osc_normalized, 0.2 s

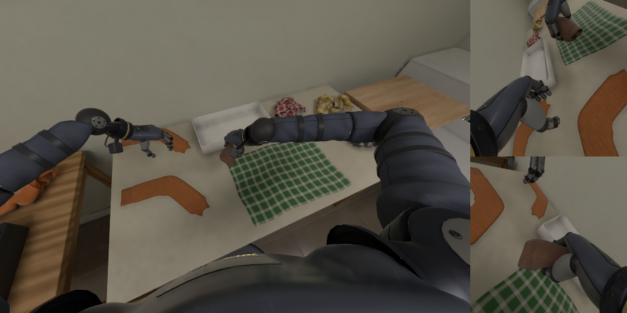R 489 -88 953, 0 0 -100, 84 54 0, 16, tips 14 32 124, 21 63 126, 4 62 125, -12 57 122, -28 58 109. L 541 190 977, -1 0 -100, -39 92 0, 50, tips 15 -14 124, 21 -79 126, 4 -79 125, -13 -79 122, -28 -82 109. Base. Head -12 55. Camera 121 -15 1467, 56 -12 -82, -21 -98 0

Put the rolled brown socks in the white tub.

[0.000, 0.000, 0.000, 0.000, 0.000, 0.000, 0.75, 0.000, 0.000, 0.000, 0.000, 0.000, 0.000, 0.000, 0.000, 0.000, 0.000, 0.000, 0.000, 0.000, 0.000, 0.000, 0.000, 0.000, 0.000, 0.000, 0.000, 0.000, -0.05, 0.000, 0.000, 0.000, 0.000, 0.000, 0.000, 0.000, 0.000, 0.000, 0.000, 0.000, 0.000, 0.000, 0.000, 0.000, 0.041, 0.000, 0.003, 0.000, 0.000]
